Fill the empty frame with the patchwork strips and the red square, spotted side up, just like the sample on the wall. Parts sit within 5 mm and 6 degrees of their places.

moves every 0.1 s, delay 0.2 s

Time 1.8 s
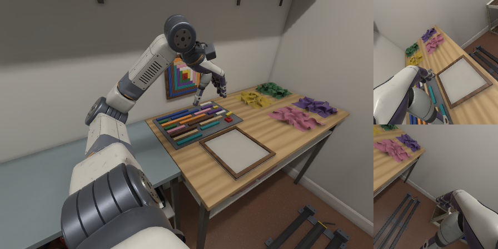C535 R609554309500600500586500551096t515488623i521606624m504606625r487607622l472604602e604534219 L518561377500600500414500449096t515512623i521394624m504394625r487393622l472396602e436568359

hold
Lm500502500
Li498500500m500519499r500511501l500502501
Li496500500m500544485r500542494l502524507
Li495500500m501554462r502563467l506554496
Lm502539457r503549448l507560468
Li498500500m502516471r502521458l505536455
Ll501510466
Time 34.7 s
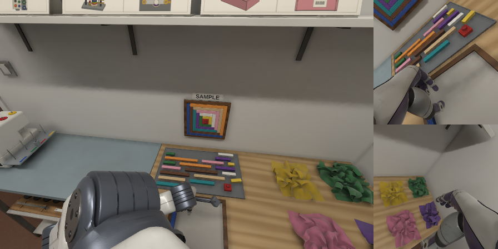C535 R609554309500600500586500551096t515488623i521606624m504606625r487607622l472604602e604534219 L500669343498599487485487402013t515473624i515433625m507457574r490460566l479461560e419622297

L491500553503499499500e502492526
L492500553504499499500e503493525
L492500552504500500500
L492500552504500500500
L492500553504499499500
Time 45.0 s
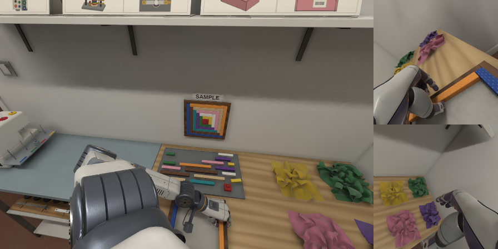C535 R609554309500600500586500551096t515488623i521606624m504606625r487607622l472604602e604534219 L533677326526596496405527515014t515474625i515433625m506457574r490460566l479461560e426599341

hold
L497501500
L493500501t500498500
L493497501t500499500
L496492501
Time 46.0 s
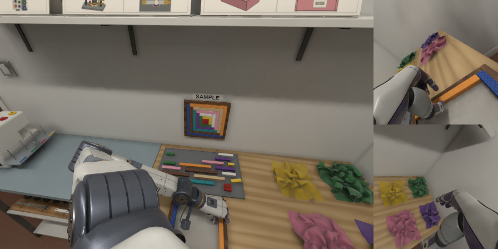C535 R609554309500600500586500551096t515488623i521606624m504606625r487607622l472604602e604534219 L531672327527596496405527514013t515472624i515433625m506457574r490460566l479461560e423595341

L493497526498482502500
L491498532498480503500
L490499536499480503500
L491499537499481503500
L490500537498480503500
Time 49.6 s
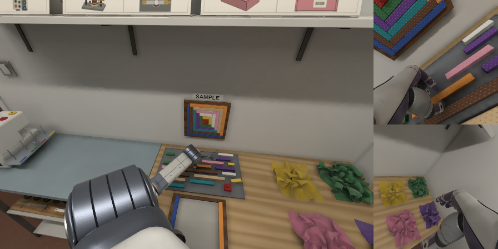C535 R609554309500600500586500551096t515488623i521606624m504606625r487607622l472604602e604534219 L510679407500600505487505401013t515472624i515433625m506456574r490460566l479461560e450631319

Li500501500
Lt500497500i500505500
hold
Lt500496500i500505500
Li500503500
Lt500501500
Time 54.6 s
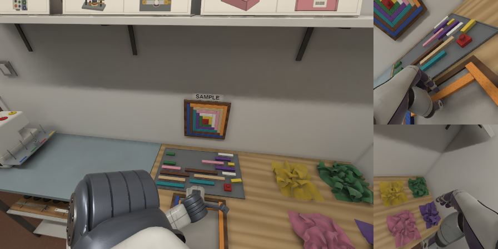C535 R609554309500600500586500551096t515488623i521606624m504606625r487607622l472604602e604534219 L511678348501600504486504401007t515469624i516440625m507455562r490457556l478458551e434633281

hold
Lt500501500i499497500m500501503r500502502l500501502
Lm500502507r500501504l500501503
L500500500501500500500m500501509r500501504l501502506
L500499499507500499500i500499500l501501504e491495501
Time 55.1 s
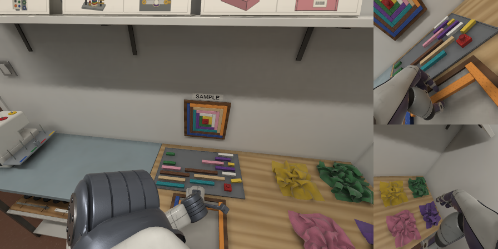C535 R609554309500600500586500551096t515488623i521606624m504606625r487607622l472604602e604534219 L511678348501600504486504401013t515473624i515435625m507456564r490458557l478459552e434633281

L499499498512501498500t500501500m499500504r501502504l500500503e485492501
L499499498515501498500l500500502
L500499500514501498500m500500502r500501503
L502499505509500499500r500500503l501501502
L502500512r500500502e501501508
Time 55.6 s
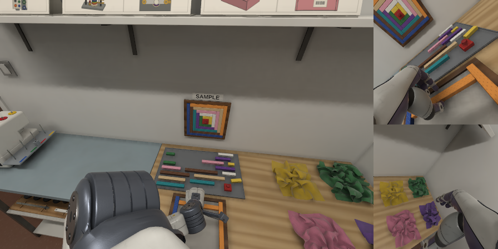C535 R609554309500600500586500551096t515488623i521606624m504606625r487607622l472604602e604534219 L511677348503598521485521403013t515473624i515433625m506457573r491460564l478460558e430631280

L502500515
L501500512
L501500506r500499500
hold
Lt500498500
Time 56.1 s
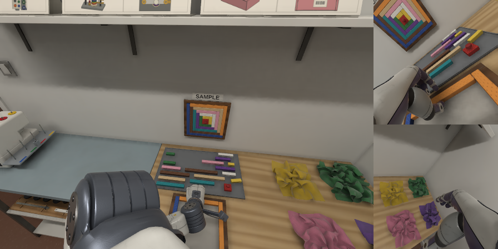C536 R609554309500600500586500551096t515488623i521606624m504606625r487607622l472604602e604534219 L512677353504597526485526405014t515474624i515433625m507457574r490460566l479461559e430632281

hold
hold
L500501500
L499501496
L499500493t501497500
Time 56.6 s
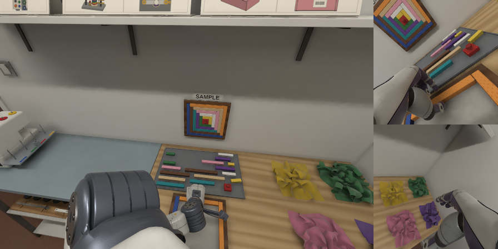C535 R609554309500600500586500551096t515488623i521606624m504606625r487607622l472604602e604534219 L512677354504597526485526405015t515474624i515433625m507457574r490460566l479461559e431632282

L499497494
L499493496t500500501
L499487498t500501500
L500483501
L502485509499501500500
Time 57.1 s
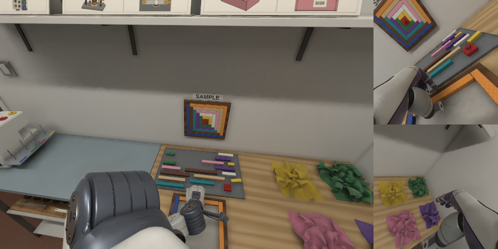C535 R609554309500600500586500551096t515488623i521606624m504606625r487607622l472604602e604534219 L511675351504596526485526405012t515472625i515433625m507457574r490460566l479461559e430631280

L503490517497500500500t500501500
L504494528496500500500
L505497537495500501500e510503536
L506498546494500501500e513502544
L506499550494499501500e516500545
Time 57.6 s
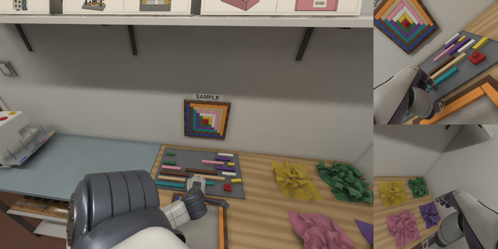C535 R609554309500600500586500551096t515488623i521606624m504606625r487607622l472604602e604534219 L513670360504597522485522404013t515473624i515433625m507457574r490460566l479461559e431632286

L507500552494499500500
L507501551494500500500
L506503547494500501500
L505506540495500501500
L504510530496500500500
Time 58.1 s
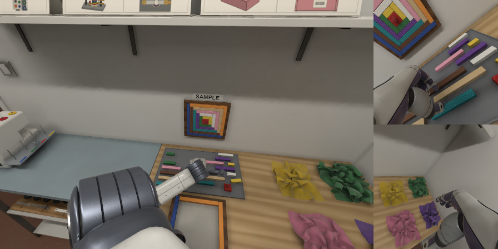C535 R609554309500600500586500551096t515488623i521606624m504606625r487607622l472604602e604534219 L516670385502599511485511402013t515473624i515433625m507457574r490460566l479461559e440632308

L503513520497500500500
L501510510
hold
L500500500500500500500
hold
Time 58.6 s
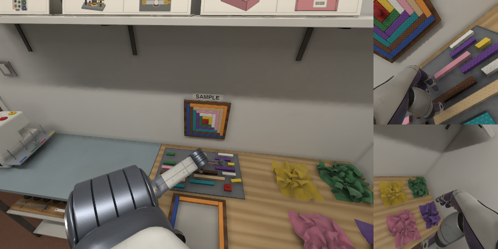C535 R609554309500600500586500551096t515488623i521606624m504606625r487607622l472604602e604534219 L518675396501600505485505401013t515473624i515433625m507457574r490460566l479461559e447631318

hold
hold
L499503499
L499505499500499501500
L500506500
L501506501
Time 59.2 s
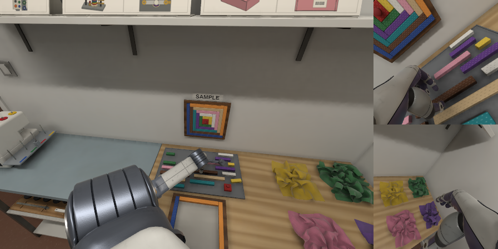C535 R609554309500600500586500551096t515488623i521606624m504606625r487607622l472604602e604534219 L518676396501600505486505401013t515473624i515433625m507457574r490460566l479461559e447631318

L500506501
L500506501
L500506501
hold
hold
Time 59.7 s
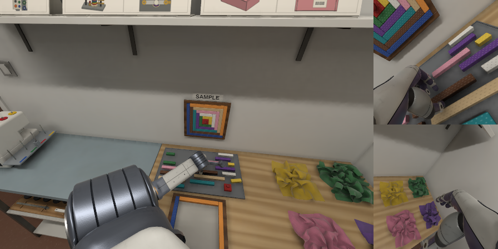C535 R609554309500600500586500551096t515488623i521606624m504606625r487607622l472604602e604534219 L518679397500600505486505401013t515473624i515433625m507457574r490460566l479461559e448631318

hold
Lt500495500i500504500
hold
Lt500495500i500505500
Lt500499500i500502500
Lt500494498i501506498m500500499r500500499
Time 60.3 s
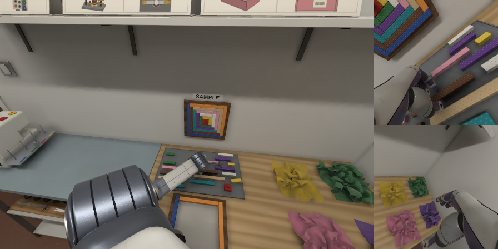C535 R609554309500600500586500551096t515488623i521606624m504606625r487607622l472604602e604534219 L518679397500600505486505401009t515470625i515436625m507457574r490460566l479461559e449631318

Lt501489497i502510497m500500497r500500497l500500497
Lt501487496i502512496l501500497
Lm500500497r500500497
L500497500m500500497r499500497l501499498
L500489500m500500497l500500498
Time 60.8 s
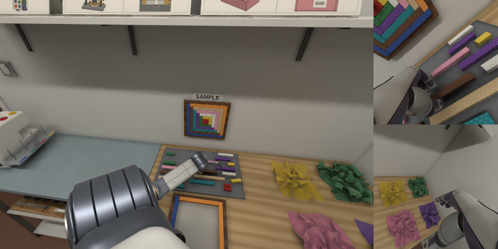C535 R609554309500600500586500551096t515488623i521606624m504606625r487607622l472604602e604534219 L518679397500600505486505401004t515467624i516439625m507457571r491460563l479461557e449631318

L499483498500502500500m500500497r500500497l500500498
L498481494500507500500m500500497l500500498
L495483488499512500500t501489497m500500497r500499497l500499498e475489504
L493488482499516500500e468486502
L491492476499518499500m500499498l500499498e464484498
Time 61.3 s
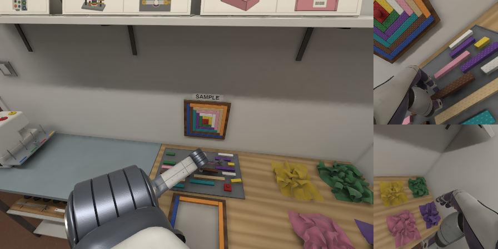C535 R609554309500600500586500551096t515488623i521606624m504606625r487607622l472604602e604534219 L517673396501600505482505402004t515466624i516439625m507457567r490460559l479460554e446630319

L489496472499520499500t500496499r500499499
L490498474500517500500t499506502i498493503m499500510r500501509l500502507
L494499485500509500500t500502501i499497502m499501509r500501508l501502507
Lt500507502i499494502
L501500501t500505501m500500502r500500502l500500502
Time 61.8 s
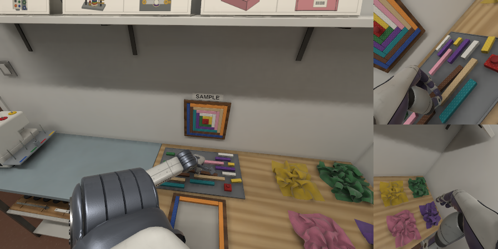C535 R609554309500600500586500551096t515488623i521606624m504606625r487607622l472604602e604534219 L513669384502600504453504412000t515459622i517445623m507456566r490459559l478460553e429622318

L500500501t500505501m500500502
L497501509500495500500t499508500i499493500
L493502522500488500500t500507500
L492506532500483500500
L492511533501482500500
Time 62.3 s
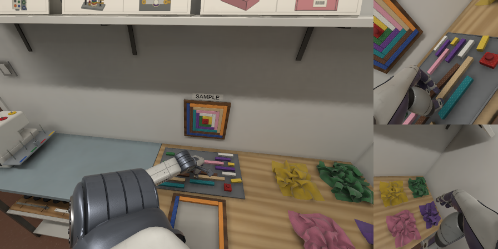C535 R609554309500600500586500551096t515488623i521606624m504606625r487607622l472604602e604534219 L512669384502600503453504412006t515468624i516439625m506457574r490460566l478461559e428621317

L494511524501486500500
L497506511
hold
hold
hold
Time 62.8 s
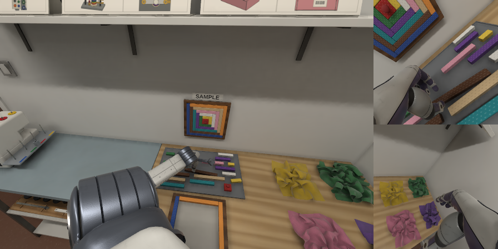C536 R609554309500600500586500551096t515488623i521606624m504606625r487607622l472604602e604534219 L509673396502600504476504403013t515473624i515434625m506457575r490460566l478461559e437626318

L501501500
L503503500
L504504499500500501500
L504504498
L503504498
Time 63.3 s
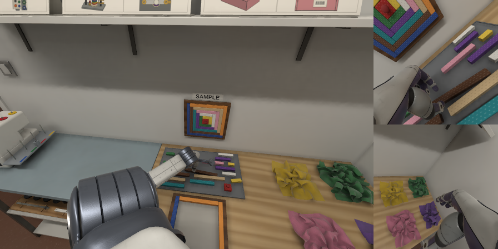C535 R609554309500600500586500551096t515488623i521606624m504606625r487607622l472604602e604534219 L509674396501600505476505403013t515473624i515434625m506457575r490460566l478461559e437626318

L503505499
L503505500
L502506501
L500506501
L500506501
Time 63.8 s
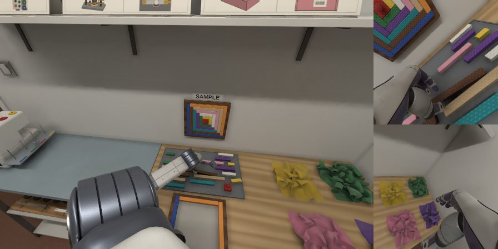C535 R609554309500600500586500551096t515488623i521606624m504606625r487607622l472604602e604534219 L511676396501600505476505403013t515473624i515434625m506457575r490460566l478461559e439628318

L500506501
hold
hold
L500500500
hold
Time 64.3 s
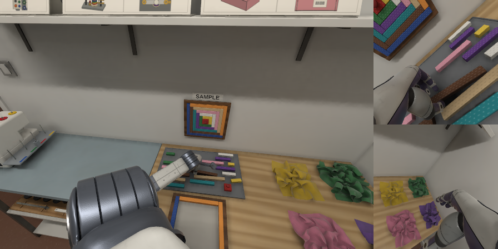C535 R609554309500600500586500551096t515488623i521606624m504606625r487607622l472604602e604534219 L511679396501600505476505403013t515473624i515434625m506457575r490460566l478461559e440628318

Lt500497500i500502500
Lt500495500i500503500
Li500503500
Lt500496500i500504500
Lt500499500i500501500
Lt500495499i501505499m500500498r500500499l501499499
Lt501490497i502510497m500500497r500500497l501500497
Lt501489496i502511496m500500497l501500497
Lt501488496i502512496m500500497r500500497l501500497
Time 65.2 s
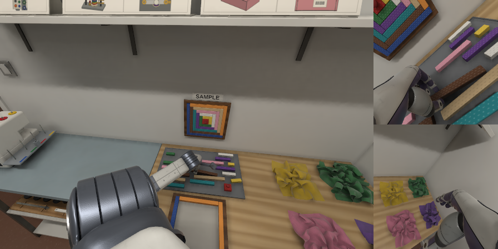C535 R609554309500600500586500551096t515488623i521606624m504606625r487607622l472604602e604534219 L511679396501600505476505403006t515468624i515437625m506457574r490460566l479461559e440628318

L500494500i501511497m500500497r500500497l501500498
L500486500m500500497r500500497l500500498
L499481497500504500500m500500497r500500497l500500498
L498481492499509500500
L495485485499514500500m500500497r500499497l500499498
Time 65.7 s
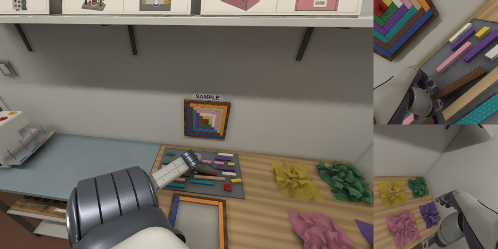C535 R609554309500600500586500551096t515488623i521606624m504606625r487607622l472604602e604534219 L511676396501600505476505403004t515467624i516439625m506457569r491460561l479461555e440628318

L494490479500518500500e468480502
L492494474500520500500m500500497
L491497471499521499500m500499498r499499499l500499499
L491498469499520499500
L491499469499520500500
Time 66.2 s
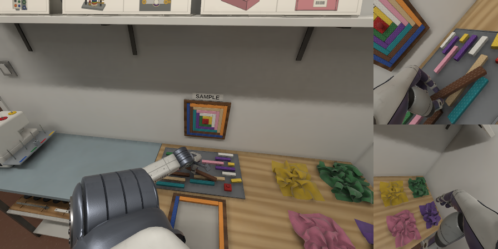C535 R609554309500600500586500551096t515488623i521606624m504606625r487607622l472604602e604534219 L509669388501600504452504412004t515467624i515439625m506456565r491459557l479460552e426619319

L491499469499520500500m500499499r500498499l500499499
L491500470499520499500
L491500470499520499500
L491500469499520500500
L491500470499520500500
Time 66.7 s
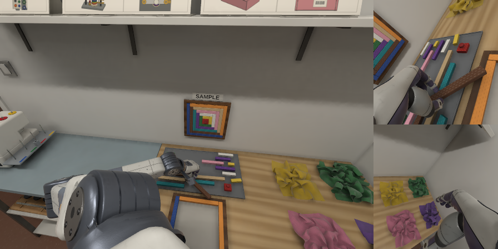C535 R609554309500600500586500551096t515488623i521606624m504606625r487607622l472604602e604534219 L504669372503600502424504435005t515467624i515439625m506455563r490457556l478458551e411605319

L492501469499520499500
L492501469499520499500e491466513
L491501469499520500500e494473509
L491501469499520500500e495479506
L491502470499520500500e497483505
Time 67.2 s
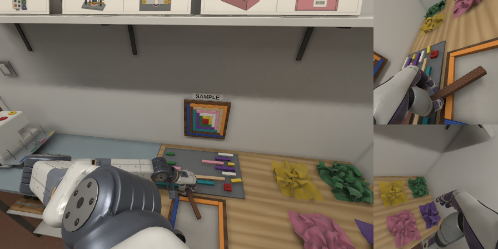C535 R609554309500600500586500551096t515488623i521606624m504606625r487607622l472604602e604534219 L499669356504600500406504466005t515467624i515439625m506455563r490457556l478458551e404587324

L492503472499520500500e499488505
L493504475500520500500e500493503
L495506481500518500500e500502499
L496508487499514500500e501509496
L498507493499509499500e501510496
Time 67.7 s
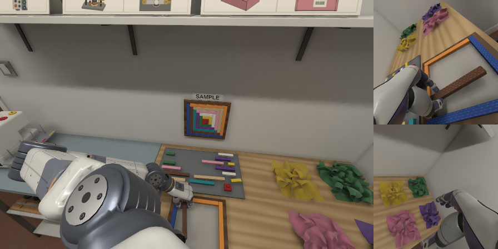C535 R609554309500600500586500551096t515488623i521606624m504606625r487607622l472604602e604534219 L495670341504600498400504501005t515467624i515439625m506455563r490457556l478458551e402580326

Le500504498
hold
hold
hold
L500502500499499501500
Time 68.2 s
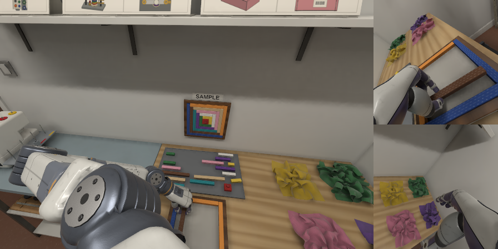C535 R609554309500600500586500551096t515488623i521606624m504606625r487607622l472604602e604534219 L494673337504600497401505515005t515467624i515439625m506455563r490457556l478458551e402583325

L500505500498499501500e501506498
L499506500497499501500e501509496
L500505501497499501500e501509496
L500503502e501509495
L501503502e500508494
L500504500
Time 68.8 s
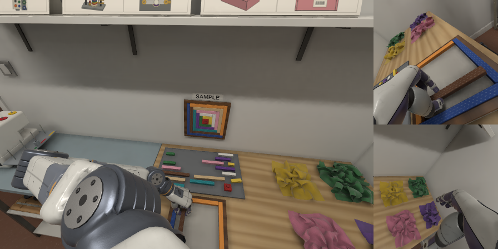C535 R609554309500600500586500551096t515488623i521606624m504606625r487607622l472604602e604534219 L493675337503600493401504514005t515467624i515439625m506455563r490457556l478458551e403585324

L500505500501500499500
L500506500502500499500
L500506500502500500500
L500505500502500500500
hold
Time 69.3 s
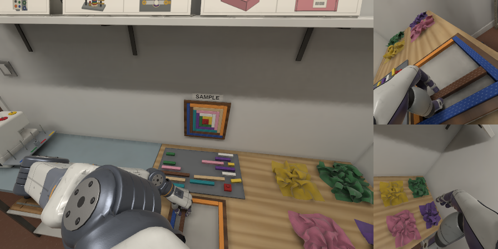C535 R609554309500600500586500551096t515488623i521606624m504606625r487607622l472604602e604534219 L494677338503600494401504514005t515467624i515439625m506455563r490457556l478458551e403589321

hold
hold
Lt501492498i501509497
Lt500497499i500503499
Lt500501500i500499500
Lt500503500i500497500
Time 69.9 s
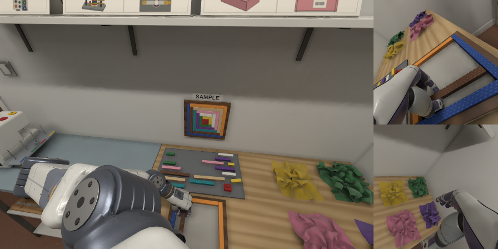C535 R609554309500600500586500551096t515488623i521606624m504606625r487607622l472604602e604534219 L494678338503600496401504514005t515467624i515439625m506455563r490457556l478458551e403590321

Lt500503500i500496500
L500500500
Lt500502500m500501503r500501502l500501502
Lt500502500r500501504l500501503
L500500499500500501500i500499500m500502507r500503505l501502506
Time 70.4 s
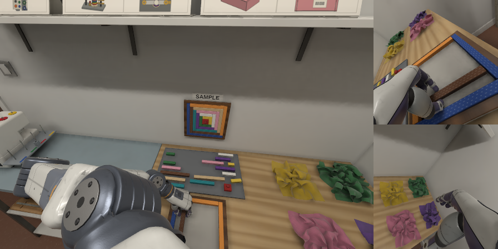C535 R609554309500600500586500551096t515488623i521606624m504606625r487607622l472604602e604534219 L494678338503600496401504514011t515470624i515435625m506455563r490457556l478458551e403590321

L501499494501501507500m500500504r500501506l500501504e503502504
L502498490503501514500m500500503l500500502e505508503
L502497489504501518500m500500502r500499503l500500502e508512504
L501497489504501519500m500500502r500500502
L501497489504501518500m500500502
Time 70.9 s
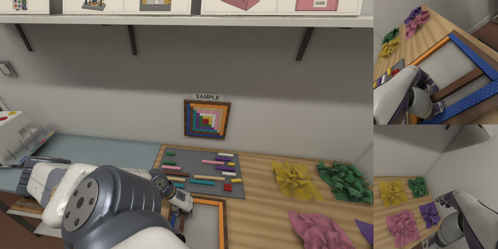C535 R609554309500600500586500551096t515488623i521606624m504606625r487607622l472604602e604534219 L494678335494600498401494515013t515472624i515433625m506456569r490459563l478460556e404590322

L500498490505501517500m500500502r500501501l500500501
L494499495503500511500m500500502
L487499500m500500502r500500501l501500501
L484500502m500500502
L487500502
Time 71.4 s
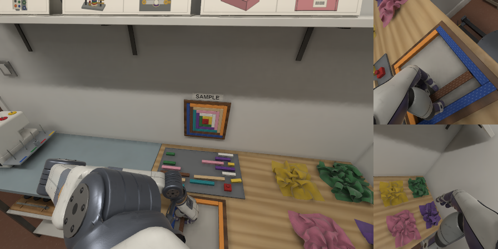C535 R609554309500600500586500551096t515488623i521606624m504606625r487607622l472604602e604534219 L492677331466594505407465514013t515472624i515433625m507457572r490460566l478460558e410596326

L493500501l500501501
hold
hold
hold
L503501499
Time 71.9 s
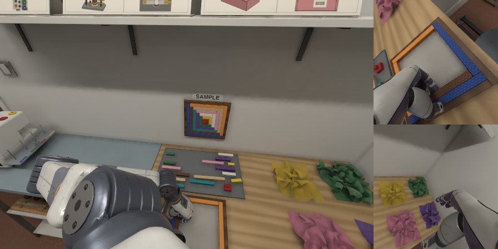C535 R609554309500600500586500551096t515488623i521606624m504606625r487607622l472604602e604534219 L487676332465594505407465514013t515472624i515432625m507457574r490460566l479461560e407592325

L507500499i499502500
L507497499i500501500
L504492500
L501487500t500501501
L500483500
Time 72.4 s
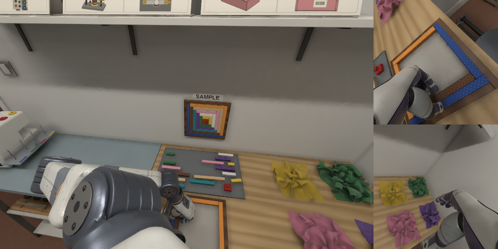C535 R609554309500600500586500551096t515488623i521606624m504606625r487607622l472604602e604534219 L489676331465594505407465514012t515472624i515434625m507457574r490460566l479461560e408594326

L499486504501496499500
L498491509502491498500
L497496516503485497500
L497498521503482496500
L496499525503481496500
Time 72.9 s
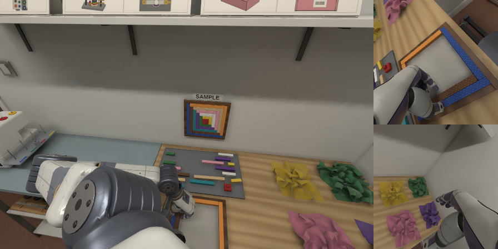C535 R609554309500600500586500551096t515488623i521606624m504606625r487607622l472604602e604534219 L489670333466594504406466508013t515473625i515434625m507457574r490460566l479461560e406591324

L495499528504481496500
L495499529504481496500
L496499529504481496500
L496499529504481495500
L496500529504481495500
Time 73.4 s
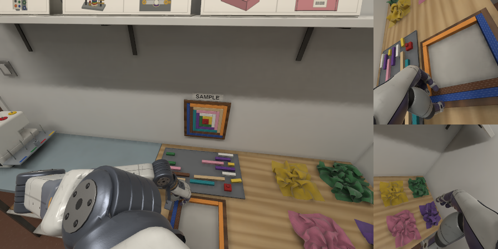C535 R609554309500600500586500551096t515488623i521606624m504606625r487607622l472604602e604534219 L487669346473596499407473475013t515473625i515434625m507457574r490460566l479461560e403596315

L495500529503481496500
L496500529504481496500
L496500529504481496500
L496500528504481496500
L495500528504481496500
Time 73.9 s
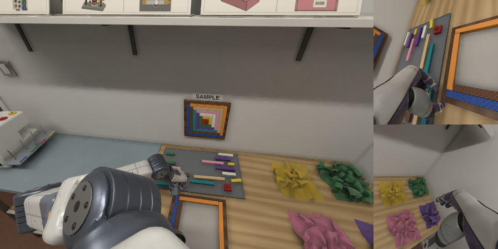C535 R609554309500600500586500551096t515488623i521606624m504606625r487607622l472604602e604534219 L485669361481598497420483443013t515473625i515434625m507457574r490460566l479461560e405603308

L495500529504481496500
L496501528503481496500
L496501528504481496500
L496502528504481496500
L496503528504480496500
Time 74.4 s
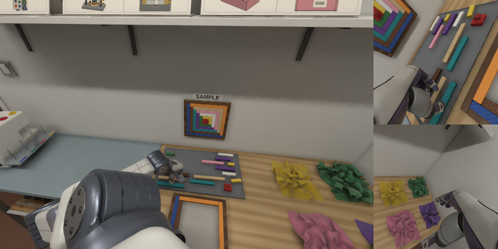C535 R609554309500600500586500551096t515488623i521606624m504606625r487607622l472604602e604534219 L484669376490599498443492418013t515473625i515434625m507457574r490460566l479461560e411613304

L496504526504480495500
L496506522504481496500
L497511516503484497500
L499513511502488498500
L499510505502493499500
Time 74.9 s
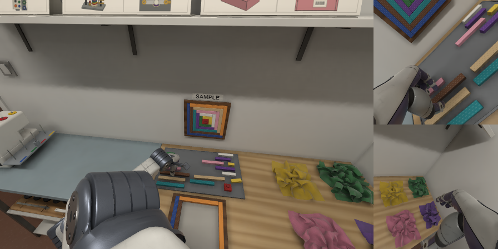C535 R609554309500600500586500551096t515488623i521606624m504606625r487607622l472604602e604534219 L482671390498600502474502403013t515473625i515434625m507457574r490460566l479461560e422624302

hold
hold
hold
L501501500t500495499i500502500
L501503500500501499500t501491498i501507499m500500498r500500498l500499498
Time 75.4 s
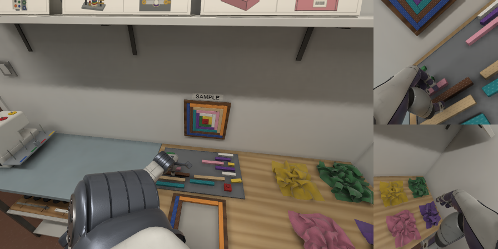C535 R609554309500600500586500551096t515488623i521606624m504606625r487607622l472604602e604534219 L482675393500600504486504401013t515473625i515434625m507457574r490460566l479461560e428628300

L501505501t500497499i500502499m499500500r500500499l500499500
L500506501t500503500i499499500r500500501
L500506501r500500501
L500506500m500500501
L500506500
